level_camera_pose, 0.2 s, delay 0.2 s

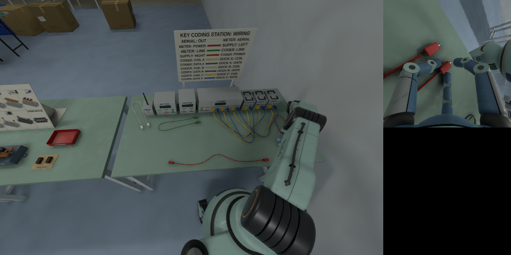R 609 746 348, -4 71 -70, -90 -33 -28, 29, tips 0 -22 146, 20 12 147, -19 12 147. Base. Head -11 56. Camera 767, 0 83 55, 100 0 0
R652687337496571430410467472029t500500500i500500500m500500500 B500500500 E500500

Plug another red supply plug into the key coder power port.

R652687337496571430410466472016t500507501i495497500m504497500
